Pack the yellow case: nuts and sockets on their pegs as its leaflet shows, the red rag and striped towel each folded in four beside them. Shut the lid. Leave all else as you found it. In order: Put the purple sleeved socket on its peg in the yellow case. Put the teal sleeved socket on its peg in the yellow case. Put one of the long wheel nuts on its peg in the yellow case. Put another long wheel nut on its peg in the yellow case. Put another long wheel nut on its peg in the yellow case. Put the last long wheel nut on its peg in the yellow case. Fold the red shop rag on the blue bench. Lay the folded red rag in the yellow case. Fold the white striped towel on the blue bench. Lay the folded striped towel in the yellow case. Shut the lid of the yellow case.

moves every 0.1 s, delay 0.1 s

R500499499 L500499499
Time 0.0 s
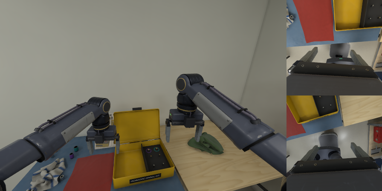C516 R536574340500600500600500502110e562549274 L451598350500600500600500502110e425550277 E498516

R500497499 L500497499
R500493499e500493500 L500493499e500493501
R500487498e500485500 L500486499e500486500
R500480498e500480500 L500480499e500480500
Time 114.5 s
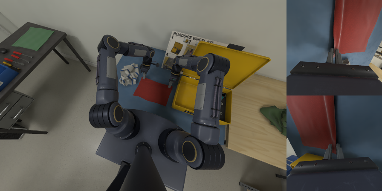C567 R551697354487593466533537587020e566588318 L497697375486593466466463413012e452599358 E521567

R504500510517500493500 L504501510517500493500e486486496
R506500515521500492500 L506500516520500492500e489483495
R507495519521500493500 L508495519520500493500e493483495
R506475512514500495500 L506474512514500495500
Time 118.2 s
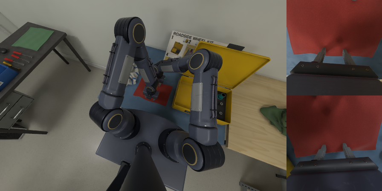C567 R523699361500600500408500539056e554583318 L509699328500600500592500461056e484568341 E521567

hold
hold
R500501499500501500490 L500502499500501500490
R500501499500501500490 L500502499500501500490
R500501499500500500490 L500501499500500500490
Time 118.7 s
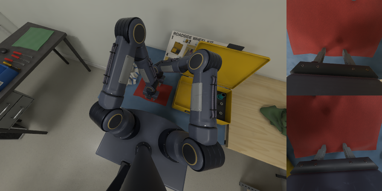C567 R523699361500600500408500540056e554583318 L509699328500600500592500460056e484568341 E521567

hold
R500501499500500500490 L500502499500500500490
R500501499500501500490 L500502499500501500490
R500501499500501500490 L500501499500501500490
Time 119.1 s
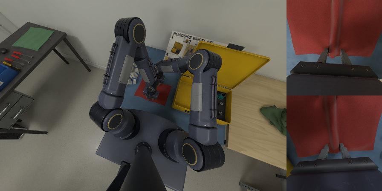C567 R523699361500600501408500540036e554583318 L509699328500600500592500460037e484568341 E521567

R500501498500501500490 L500501499500501500490
R500501498500500500490 L499502499500500500490
R500501499500499500490 L499501499500499500490
R500501499500499500491 L499501499500499500490
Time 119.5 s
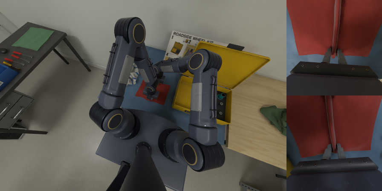C567 R523699361500600501408500540017e554583318 L509699328500600500592500460017e483568341 E521567

R500500499500499500492 L500501499500499500491
R500499498500500500494 L500500499500500500494
R501499498500501500494 L500499499500501500495
R501499499500500500495
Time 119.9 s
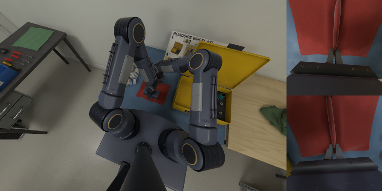C567 R523699361500600501408500540009e554582317 L509699328500600500592500460004e483567341 E521567

hold
R500500499
hold
R500497499 L500496498
R501480498 L501479499
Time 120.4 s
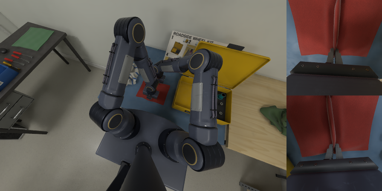C567 R523698361500600500408500540007e554582317 L509698328500600500592500460004e483567341 E521567

R502461497 L502460499
R502445497 L502446499501499500500
R504438497499501500500 L503438499500500501500
R512436497499506500500 L506436502500506501500e454473481
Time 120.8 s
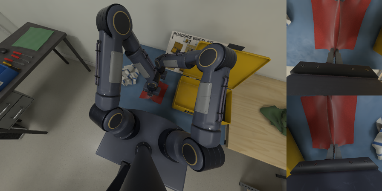C567 R524681360500600501408500540004e557572312 L510681328500600501592500461004e472557337 E521567

R522439495500513500490 L509439505500513500500
R534447494500520500500 L513447509499520500500
R544452493499526500500e518471470 L519452512499526500500
R551461492499529500500 L527461514500529500500
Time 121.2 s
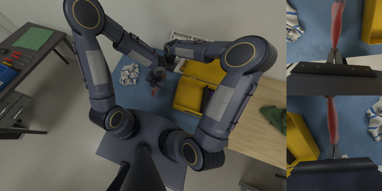C567 R538654358500600500423500564004e567554297 L516653332500600500577500437004e454547328 E521567

R557468490500530500500 L533469516500530500500
R562477488500530500500 L540477518501531501500
R563484488501530501500 L544483519502531501500
R564490487504531501500 L550490520505531501500
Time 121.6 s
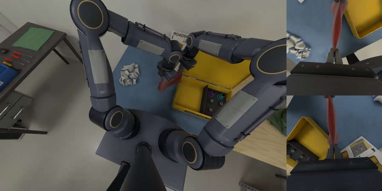C567 R560644354499600501453499588003e573548288 L530643338500600500547501412004e458550332 E521567

R563495487506530501500 L554495521507530501500e544524515
R564498486508530501500 L558499522509530501500e548527512
R561502487509529500500 L558503522509528501500
R559505487509528499500 L559505521510528499500
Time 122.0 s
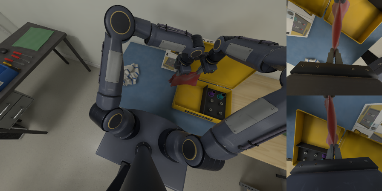C567 R587642348500599511497489599003e582544276 L553642348500599510504510401004e475559338 E521567

R555506488509526499500 L559507520510527498500
R546505490507522498500 L550506517509522498500
R532504493505516498500 L536505512506516498500
R516502496503508499500 L519502507504509498500
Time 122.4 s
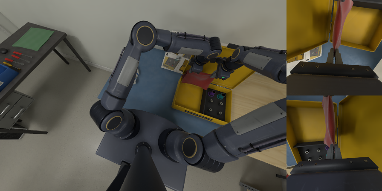C567 R609645344507598521531478592003e586543269 L576644355506598521469522407004e494570337 E521567

L505500503
hold
hold
R499499500500501500500
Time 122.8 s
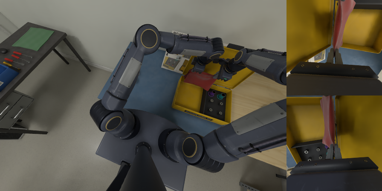C567 R612645343508597523535476591003e587543269 L579645356508597522465524410004e497572336 E521567

hold
hold
R499499499 L498499500
hold
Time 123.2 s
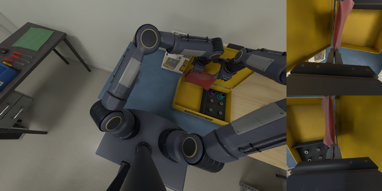C567 R612645343508597522536476590003e587543269 L579645356509597523465524410004e497572336 E521567

hold
hold
hold
hold
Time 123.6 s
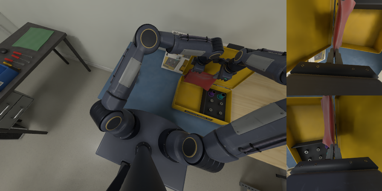C567 R612645343508597522536476590003e587543269 L579645357509597523465524410004e497572336 E521567

R498515500503500499500 L498516499502500499500
R497533500505500498500 L498533498505500498500e502510505
R495546495506500497500 L496546494506500498500
R493547487505499497500 L493547487505500498500
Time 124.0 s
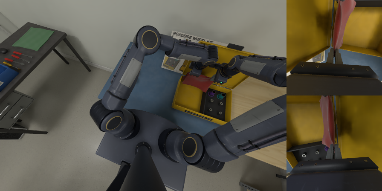C567 R611657343511595528535470589003e588546273 L579657356511595528465530411004e498575337 E521567

R488543472 L488544472502500499500
R484534462500500500500 L485535462499500500500
R483529460498500501500 L484530460498500501500e506504498
R486528465497500501500 L485528464497500501500e506507500
